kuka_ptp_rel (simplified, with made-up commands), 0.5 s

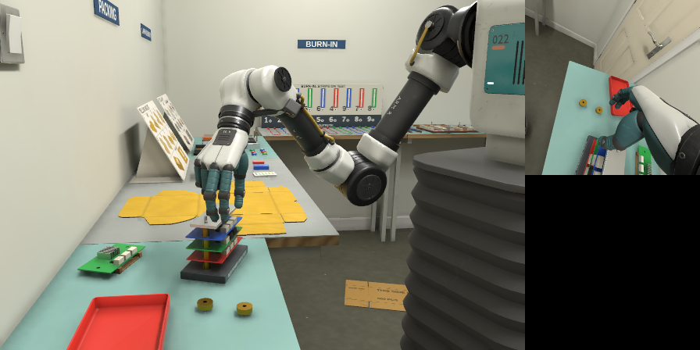R joints 23 14 116 41 -104 -24, 479 -210 957, 0 0 -100, 71 70 0, 66, tips 15 6 125, 24 87 125, 6 88 125, -10 40 66, -21 39 60. Torso joints 364. Base. Camera 757 500 1190, -42 -88 -22, -90 43 0

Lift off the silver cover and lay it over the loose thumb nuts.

PTP_REL {A1 -3.92, A2 0.75, A3 4.00, A4 -11.16, A5 3.75, A6 14.17}
GRIP(66.7)
